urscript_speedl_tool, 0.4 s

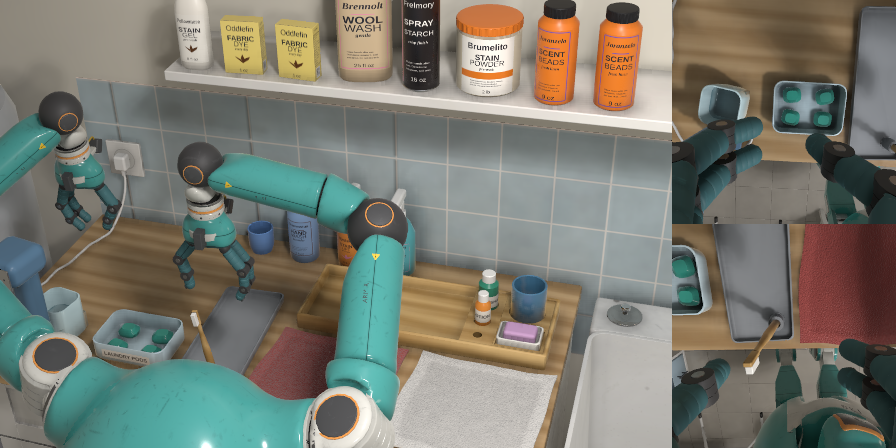R -252 1029 1441, 0 100 0, 96 0 -29, 80, tips 0 -49 146, 12 48 147, -12 48 146. L -482 984 1591, 4 99 14, 95 1 -31, 31, tips 0 25 145, 12 -23 146, -12 -24 147. Base. Camera 1258, -3 54 84, 100 5 0

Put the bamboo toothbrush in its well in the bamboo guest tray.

speedl(in_tool([-0.034, -0.055, 0.024, -0.01, -0.03, 0.05]), a=5) # right
rq_move(93) # right
set_thumb([0.000, 0.000, 0.000]) # right
set_index([0.000, 0.000, 0.000]) # right
set_middle([0.000, 0.000, 0.000]) # right
speedl(in_tool([0.000, 0.000, 0.000, 0.00, 0.00, 0.00]), a=5) # left
rq_move(191) # left
set_thumb([0.000, 0.000, 0.000]) # left
set_index([0.000, 0.000, 0.000]) # left
set_middle([0.000, 0.000, 0.000]) # left
set_base([0.000, 0.000, 0.000])
